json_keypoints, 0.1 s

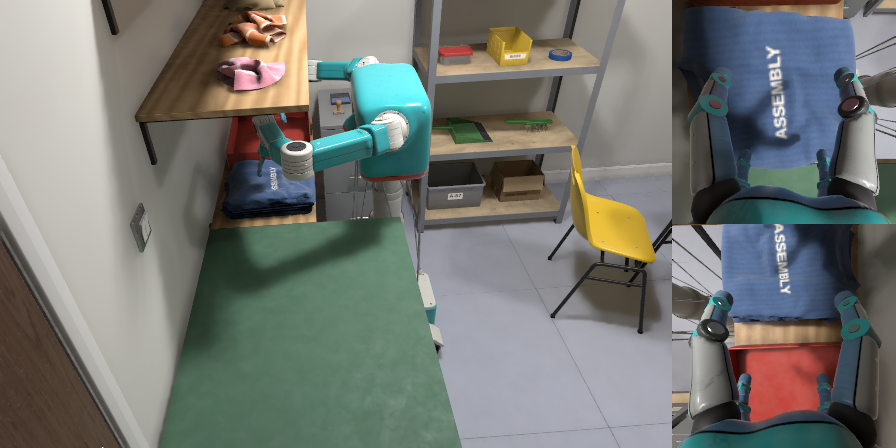R 452 -161 232, 0 51 -86, 71 -61 -36, 126, tips 0 -72 123, 72 0 123, 0 72 123, -72 0 123. L 434 72 176, 0 -41 -91, -69 -66 29, 126, tips 0 72 124, 72 0 123, 0 -72 123, -72 0 123. Base. Camera 230 1699 1112, -1 -80 -61, -100 4 -4
{"right": {"points": [452.2, -222.0, 335.6, 400.1, -116.8, 258.4, 503.4, -205.8, 205.8], "thumb": [0.0, -72.3, 123.1], "index": [71.9, 0.0, 122.8], "middle": [0.0, 72.1, 123.0], "ring": [-71.8, 0.0, 123.2]}, "left": {"points": [434.3, 121.5, 285.4, 383.6, 24.3, 197.4, 485.0, 120.3, 154.4], "thumb": [0.0, 71.6, 123.6], "index": [71.7, 0.0, 123.1], "middle": [0.0, -71.9, 122.8], "ring": [-71.7, 0.0, 123.3]}, "base": [0.0, 0.0, 0.000]}

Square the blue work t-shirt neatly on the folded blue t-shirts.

{"right": {"points": [452.4, -221.8, 335.5, 400.2, -116.7, 258.3, 503.5, -205.6, 205.7], "thumb": [0.0, -71.3, 123.0], "index": [71.5, 0.0, 122.9], "middle": [0.0, 72.1, 122.6], "ring": [-71.9, 0.0, 122.7]}, "left": {"points": [433.8, 139.0, 283.5, 390.4, 46.0, 194.5, 479.1, 128.9, 155.8], "thumb": [0.0, 60.3, 123.6], "index": [59.3, 0.0, 123.1], "middle": [0.0, -59.0, 123.7], "ring": [-59.9, 0.0, 123.3]}}
